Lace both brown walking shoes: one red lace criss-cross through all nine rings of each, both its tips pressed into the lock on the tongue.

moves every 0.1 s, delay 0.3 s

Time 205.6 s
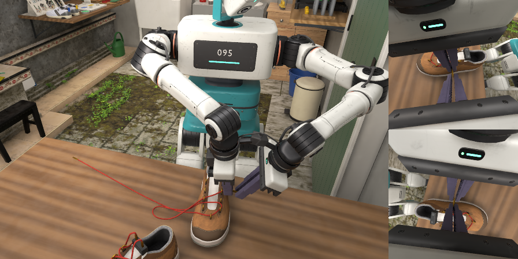C533 R525651407514596523488525404004e471572450 L533652407458586527512476596009e617584438

R499490501 L503489500
R495487503500500498500 L501486501500501498500
R490488505499501495500 L497486503499502496515
R484491506499502492500 L492488505499502493500
R480495508500502491500 L488491506499502490500
R478497509500502491500 L487493506499502489500
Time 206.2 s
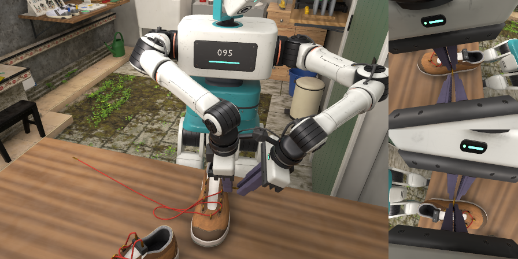C533 R525647408514596523488525404004e469570451 L533648407459587527512476596009e617582438

R478497509499502490500 L486494507499503490500e471483495
R478498509499503490500e458499514 L486496507498503490500e470485496
R478501509499503490500 L485496507498503490500
R478503508499502491500 L485498507499502490500
R479504507499502491500 L485499507499502490500
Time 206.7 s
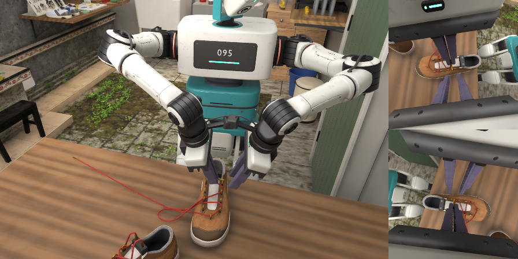C533 R514644412531593520488524404004e446567455 L527644410475593527512476596024e605574435

R482505507500502492500 L487500506499502492500
R487506507500501494500 L489501505499502494500
R494507505 L493502502
R499506503 L495503501
hold
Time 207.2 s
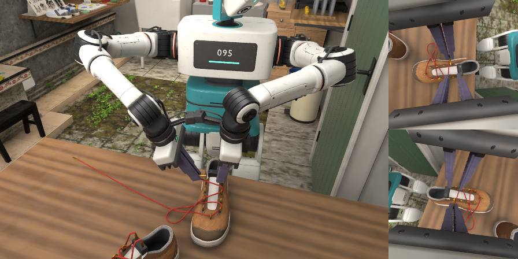C533 R503646416547587516488525404004e427570463 L519642414493596525512476596024e588570434

hold
R500500500
hold
hold
hold
hold
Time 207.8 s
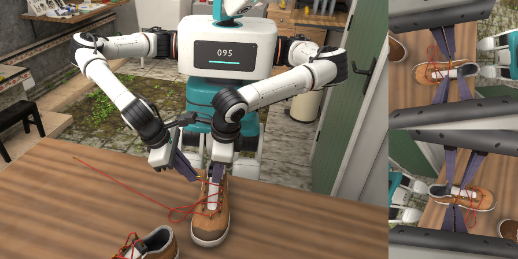C533 R501648418549586516488525404004e424572465 L517643414496597525512476596024e585570434

R501502500 L499501500500500500486
R502505500500501500500 L497502500
R503507499 L496502501
R503507499 L496502501
R502505500 L497502501
R502503500 L498502500
R504501499499501500500 L498504500
